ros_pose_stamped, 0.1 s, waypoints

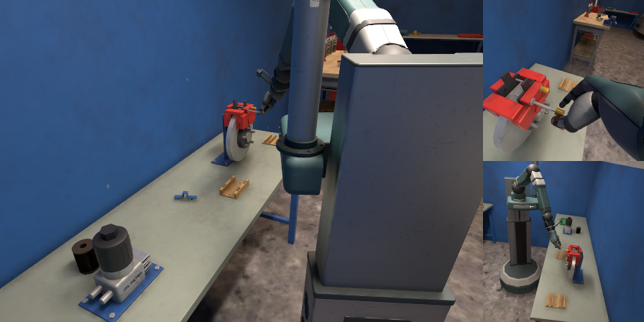R 666 249 265, 5 54 -84, 91 -38 -18, 12, tips 15 27 124, 15 66 126, 7 43 69. Base. Camera -575 241 671, 88 7 -46, 7 -100 -1
pose: {position: {x: 0.6664, y: 0.2488, z: 0.2655}, orientation: {x: -0.811, y: -0.513, z: -0.172, w: 0.223}}
gripper: {position: 0.0119}
thumb: {thumb_x: 0.0152, thumb_y: 0.0275, thumb_z: 0.1243}
index: {index_x: 0.0148, index_y: 0.0660, index_z: 0.1258}
middle: {middle_x: 0.0069, middle_y: 0.0428, middle_z: 0.0694}
base: {forward: 0.0000, left: 0.0000, turn_left: 0.000}

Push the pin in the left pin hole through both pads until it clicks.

pose: {position: {x: 0.6663, y: 0.2487, z: 0.2655}, orientation: {x: -0.811, y: -0.515, z: -0.175, w: 0.216}}
gripper: {position: 0.0110}
thumb: {thumb_x: 0.0153, thumb_y: 0.0286, thumb_z: 0.1240}
index: {index_x: 0.0147, index_y: 0.0655, index_z: 0.1258}
middle: {middle_x: 0.0067, middle_y: 0.0424, middle_z: 0.0725}
base: {forward: 0.0000, left: 0.0000, turn_left: -0.001}
